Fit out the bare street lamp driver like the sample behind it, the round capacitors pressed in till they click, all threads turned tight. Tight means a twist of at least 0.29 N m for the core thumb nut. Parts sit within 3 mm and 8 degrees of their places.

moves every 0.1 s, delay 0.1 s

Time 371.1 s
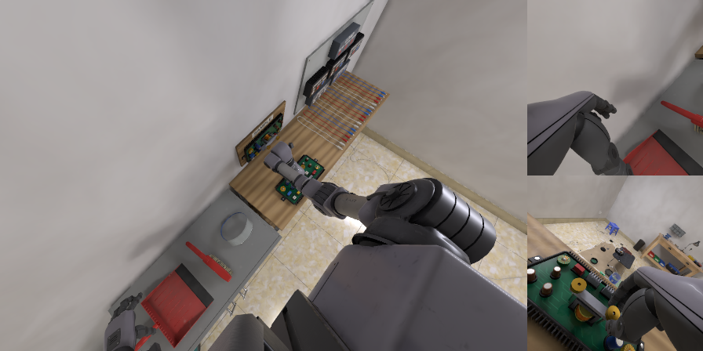C568 R544727338500600500581500441017t512529624i522561625m505560625r488543556l472540550e557648286 L404673198491600499563504422096t515512623i526395624m505394625r484394622l460398603e467620110

R500500501500499500500t501505499m500497499
R500500501500497500500t500501500i500499500m500499500
R500500501500489500500t500499500i500500501m500500499
R500500501500475500500i500501500m500501500
R500501501500461500500t500499500i500501500
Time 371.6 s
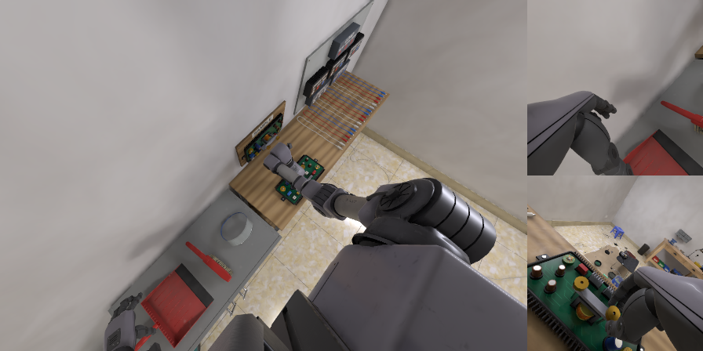C568 R544727338500600500587500450020t511527624i522563626m505561625r488543556l472540550e556649285 L404673198491600499563504422096t515512623i526395624m505394625r484394622l460398603e466620110

R499501500501448500500t500499500m500501500
R499500500501441500500t500496500i500504500m500504500
R499500500500438500500t502494500i501506500m500508499r500498504l500498504
R498500502501438501500t503496500i500504499m500507500r500497506l501497505
R496499504501437502500t503500500m500504500r500498507l501498506
